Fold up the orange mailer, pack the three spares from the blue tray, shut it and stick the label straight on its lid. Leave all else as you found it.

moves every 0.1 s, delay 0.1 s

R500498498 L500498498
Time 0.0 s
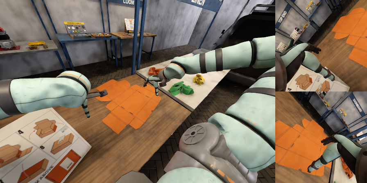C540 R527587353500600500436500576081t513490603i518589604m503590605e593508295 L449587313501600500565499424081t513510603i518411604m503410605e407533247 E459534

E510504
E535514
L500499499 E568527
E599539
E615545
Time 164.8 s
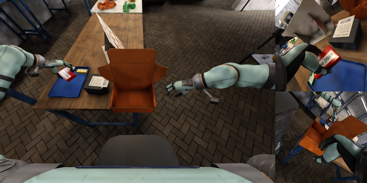C558 R543602304487599503404486525029t513518604i518560605m504560605e625529262 L398604339499600501437500423051t513494605i518431605m503430605e372576253 E500550

L544499465499512499500
R500499499 L544499465499512499500e499505489
L543499466499512499500
L544499466500512499500
L545499468500512499500
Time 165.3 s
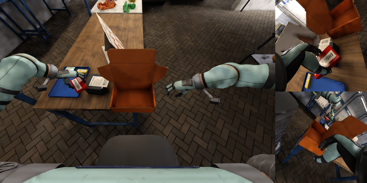C558 R543603304487599503404486525029t513518604i518560605m504560605e625529262 L421604320499600501421500438051t513494605i518431605m503430605e370577245 E500550

L547499472499512499500
L551500479499513499500e510511521
L553500486499513499500e516515531
L555500493500512499500e521516539
L555500498500512499500e527516543
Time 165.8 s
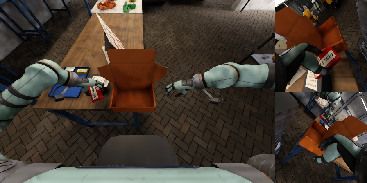C558 R543603305487599503404486525029t513518604i518560605m504560605e625529262 L448605309499600500409499457051t513494605i518431605m503430605e374581252 E500550

L556501501500512499500e533515544
L556500501500512499500e537514543
L556500501500512499500e541513540
L555501501500512499500e544511537
L555500501500512499500e546508533
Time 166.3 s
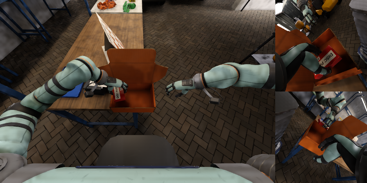C558 R543602304487599503404486525029t513518604i518560605m504560605e625529262 L478606310499600500402499478051t513494605i518431605m503430605e392588275 E500550

L555501501501512499500e548506530
L551500501501511499500e546504524
L544500500500510499500
L530499499500507499500
L517499499501503499500
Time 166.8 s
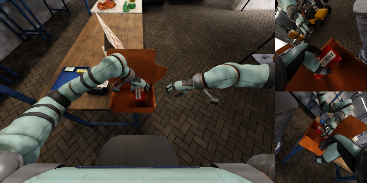C558 R543603304487599503404486525029t513518604i518560605m504560605e624529262 L503608311500600499400500498051t513494605i518431605m503430605e415590290 E500550

L507499499501501499500
hold
hold
hold
Lt499486499i499510499m501505499
hold
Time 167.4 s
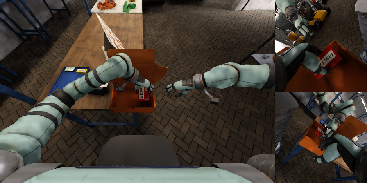C558 R543602304487599503404486525029t513518604i518560605m504560605e624529262 L507608311500600500400500500051t513494605i518431605m503430605e419590291 E500550

L499498499
L498498499
hold
hold
hold
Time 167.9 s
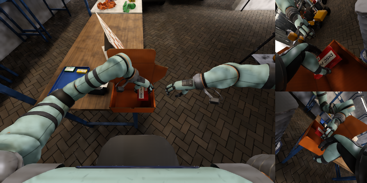C558 R543602304487599503404486525029t513518604i518560605m504560605e624529262 L506608311500600500400500500051t512494604i517431605m504430605e419590291 E500550

L498518499
L498537499t502486499
L498543499e503528479
L498541498e504525479
L499532498e504518484
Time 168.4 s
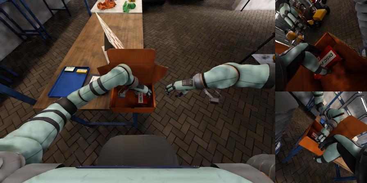C558 R543602304487599503404486525029t513518604i518560605m504560605e624529262 L506621311500600500400500500051t513494604i517431605m504430605e419598285 E500550

L499522499t500489500i500507500m500504500
L500511499t500496500i500502500m500501500
Lt500501500i500499500m500499500
Lt500501500i500499500m500499500
Lt500502500i500498500m500498500
Lt500502500i500498500m500497500
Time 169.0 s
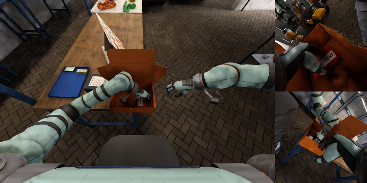C558 R543603304487599503404486525029t513518604i518560605m504560605e624529262 L506632311500600500400500500055t513497604i518429605m504429605e420604280 E500550

Lt500505500i500493500m500493500
Lt500504500i500493500
L499499499t500502500
hold
L499496499t500497500i500503500m500503500
L499482499t500492500i500509500m500509500
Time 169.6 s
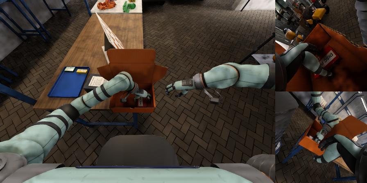C558 R543603304487599503404486525029t513518604i518560605m504560605e624529262 L506632311500600500400500500066t513501604i518422605m504422605e420604280 E500550

L499467499t500497500i500501500m499500500
L499455499t500494500i500503500m500501500
L497450499t500498500i500502500m500502500
L484456499500496500500t500495500i500505500m500505500e486477513
L468467498500490500500t500496500i500505500m500505500e472484500
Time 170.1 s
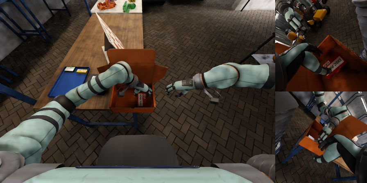C558 R543603304487599503404486525029t513518604i518560605m504560605e624529262 L506614311500600501400500500054t513494605i518427605m504426605e418594288 E500550

L455481497499486500500t500498500i500501500m500501500e460490487
L447492496499484500500t500493500i500505500m500502500e454494476
L444497497500484500500t499500500i500501500m500501500e453495469
L444499497499483500500t500495500i500504500m500503500e455494465
L444499497499483501500t500501500i500499500m500501500e457491461
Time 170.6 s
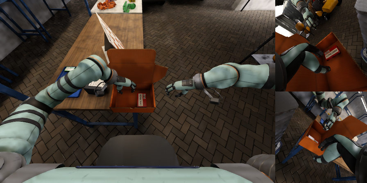C558 R543602304487599503404486525029t513518604i518560605m504560605e625529262 L482605310501600501403501475044t513488605i518433605m504431605e397589279 E500550

L445499497499483501500m500501500e460488459
L445499497500483501500e463486456
L445500497500483500500e468485454
L445499502500482500500e474485456
L446499509500482501500e481486463
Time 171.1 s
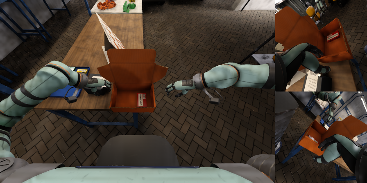C558 R543602304487599503404486525029t513518604i518560605m504560605e625529262 L453604309501600500416501446044t513489605i518432605m504432605e376582256 E500550

L450500520499482501500e490490478
L455501530499482501500
L461502538500482501500
L466502543501483501500
L468501545501484501500
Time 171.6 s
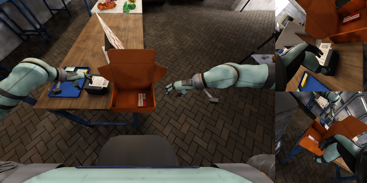C558 R543603305487599503404486525029t513518604i518560605m504560605e625529262 L427605322501600500438500421044t513489605i518432605m504432605e371577247 E500550

L469501545501484501500e510506524
L469501544501484501500e512507525
L469501544500484501500e513504527
L469501545501484501500
L469502545501484501500
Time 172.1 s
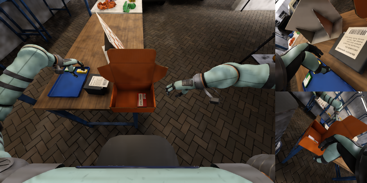C558 R543602304487599503404486525029t513518604i518560605m504560605e625529262 L411606347501600499464500407044t513489605i518432605m504432605e376579259 E500550

L469504544501484502500
L471508541501485502500
L479519530501488501500
L488528518501493501500
L493523509501496502500
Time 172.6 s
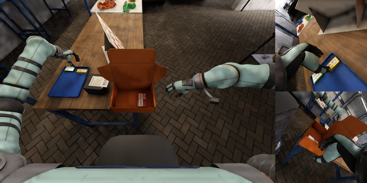C558 R543602304487599503404486525029t513518604i518560605m504560605e625529261 L397609368501600499488499401044t513489605i518432605m504432605e385579274 E500550

L496513503
L498506500501499501500
hold
hold
hold
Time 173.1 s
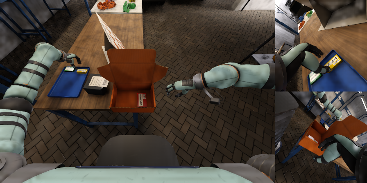C558 R543602304487599503404486525029t513518604i518560605m504560605e625529261 L394618372500600500494500400044t513489605i518432605m504432605e388581276 E500550

hold
hold
L501498499
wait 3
L500515499
L500531499500501500500
L501532500
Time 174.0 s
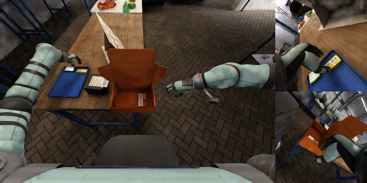C558 R543602304487599503404486525029t513518604i518560605m504560605e625529262 L394620372500600500494500400044t513489605i518432605m504432605e389582276 E500550

L501524499
L501513498
hold
hold
L500498499t500497500i500503500m500503500
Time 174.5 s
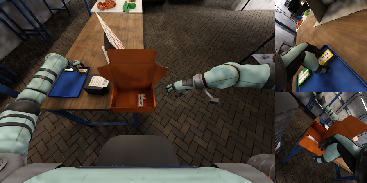C558 R543602304487599503404486525029t513518604i518560605m504560605e625529261 L394632372500600500493500400044t513489605i518432605m504432605e391586276 E500550

Lt500495500i500505500m500505500
Li500505500m500505500
Lt500495500i500505500m500505500
Lt500496500i500505500m500505500
Lt500496500i500505500m500505500
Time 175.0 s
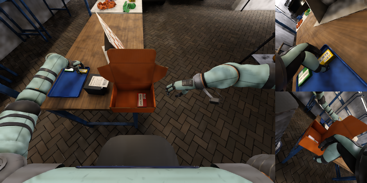C558 R543602304487599503404486525029t513518604i518560605m504560605e625529261 L394632372500600500493500400032t513483605i518438605m504439605e391586276 E500550

Lt500496500i500505500m500505500
Lt499500500i500506500m500505500
Lt500496499i500502499m500501499
Lt500490498i500504499m500502499
Lt501484496i500506498m500502498
